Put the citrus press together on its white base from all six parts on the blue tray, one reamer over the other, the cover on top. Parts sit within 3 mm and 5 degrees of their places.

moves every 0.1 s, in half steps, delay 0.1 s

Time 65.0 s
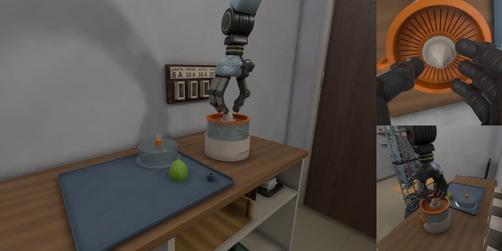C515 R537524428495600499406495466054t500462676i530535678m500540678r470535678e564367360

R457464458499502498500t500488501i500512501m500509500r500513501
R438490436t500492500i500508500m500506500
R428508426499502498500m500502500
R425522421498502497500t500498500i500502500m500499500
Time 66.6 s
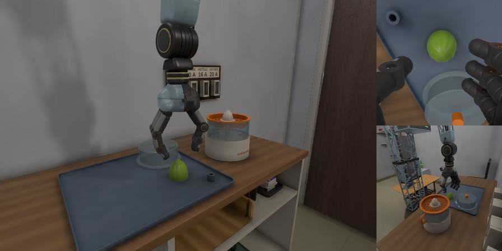C515 R494553383500600499404500472070t500452676i530545678m500546678r470545678e509371360

hold
hold
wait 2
R500512500
R501528502
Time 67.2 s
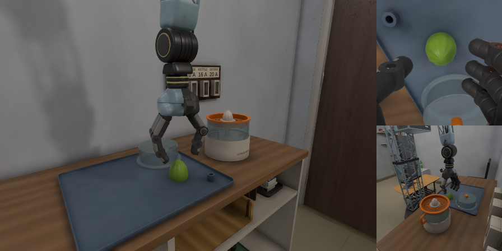C515 R494553383500600499404500472070t500452676i530545678m500546678r470545678e509372360

R501542502
R500548500
R500546500
R499542498
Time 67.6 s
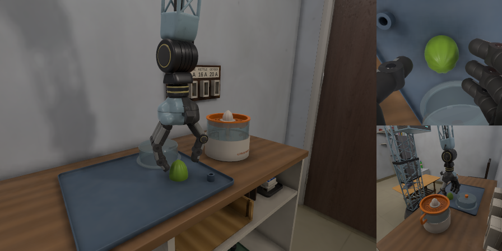C515 R494563383500600499404500472070t500452676i530545678m500546678r470545678e508381361

R500532500
R499524498
hold
R500504500
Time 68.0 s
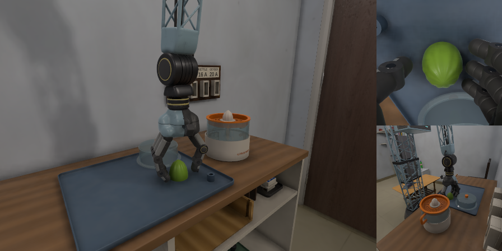C515 R494568383500600499404500472070t500452676i530545678m500546678r470545678e508386361

hold
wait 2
Rt500504500i500496500m500496500r500496500
Rt500507500i500493500m500493500r500493500
Rt500510500i500490500m500490500r500490500
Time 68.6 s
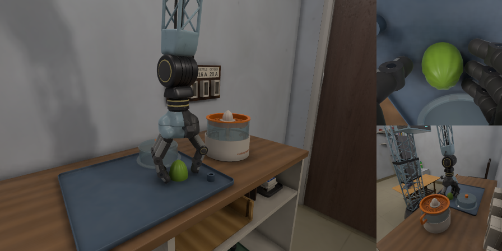C515 R494568383500600499404500472065t500455676i530542678m500543678r470543679e508386361

Rt500512500i500489500m500489500r500488500
Rt500508500i500494500m500493500r500494500
Rt500504499i500498499m500498499r500498499
Rt500507498i500498499m500495499r500498499
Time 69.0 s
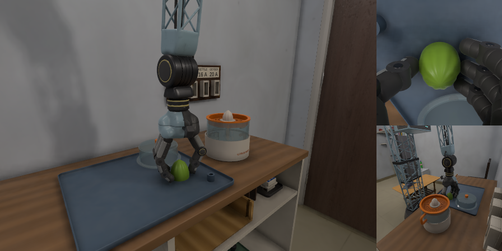C515 R494568383500600499404500472052t500462676i530533678m500538679r470533678e508386361

Rt500512496i500496498m500492498r500496498
R500488500i500496499m500491498
R500466500t500512497i500495499m500488498r500495499
R506442506i500496500m500486498r500496500
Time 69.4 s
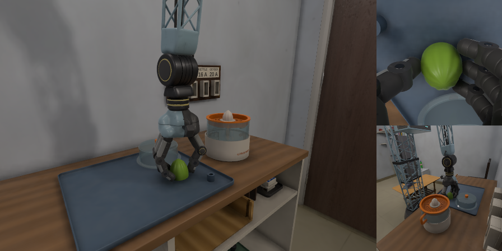C515 R494565383500600500404500472050t500466675i530530677m500539678r470529677e508383361

R513422515t500510498
R529412530500500500500t500510498i500497500m500484497r500498500
R543408542t500511498i500497499r500498500
R554414554500498500500
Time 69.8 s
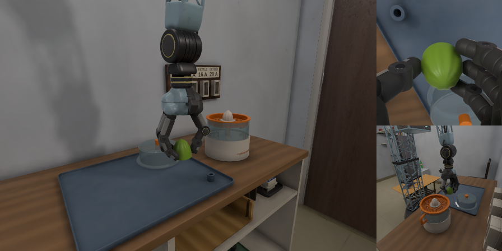C515 R499548389500600500404500472050t500466675i530528677m500539679r470526677e516368361

R557418560
R562424564
R563428565
R566432568498498501500
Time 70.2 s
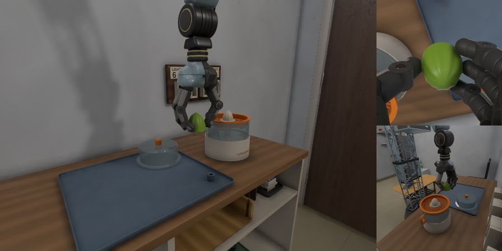C515 R513531403500600500404500471050t500466675i530528677m500539679r470525677e533357360

R566436568
R569442573
R569450573500498500500
R569464573
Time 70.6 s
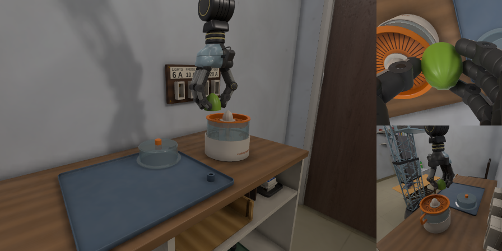C515 R527519417500600500405500469050t500466675i530528677m500539679r470525677e549354359

R568482571
R557510560501500502500
R539538540
R518552520
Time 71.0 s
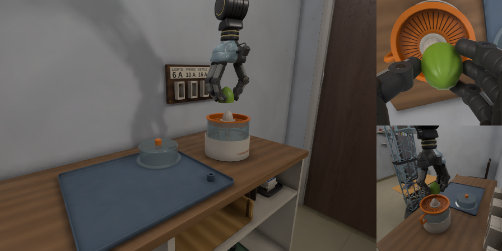C515 R537521427499600499405499469050t500466675i530528677m500539679r470525677e559361360

R504546507
R498530501502498499500
R499514498
hold
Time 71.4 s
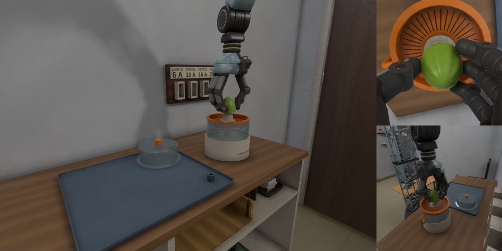C515 R537528428499600499405499468050t500466675i530528677m500539679r470525677e559368361

hold
hold
R502502499i500497500m500483497
R503506501
R503508501
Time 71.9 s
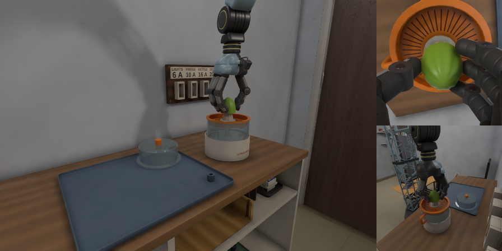C515 R538529428499600500405499468050t500466675i530528677m500539679r470525677e559368361

R500510500
R499512498
R499512498
R500512500
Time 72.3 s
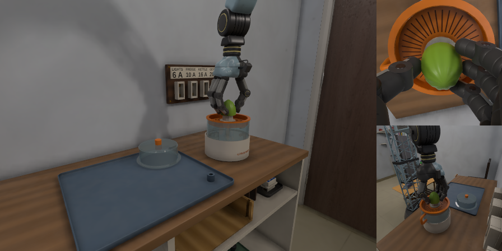C515 R538531428499600500405499468050t500466675i530528677m500539679r470525677e559370362

R502512499
R502512499
R500510500
R498512501
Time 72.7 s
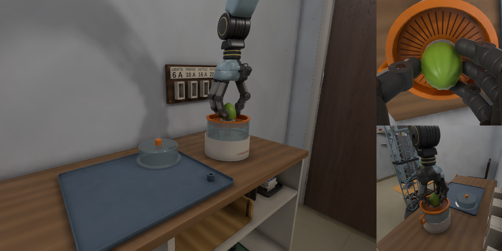C515 R538534428499600500405499468050t500466675i530528677m500539679r470525677e559372362

R500512500
R500512500
hold
R499504498
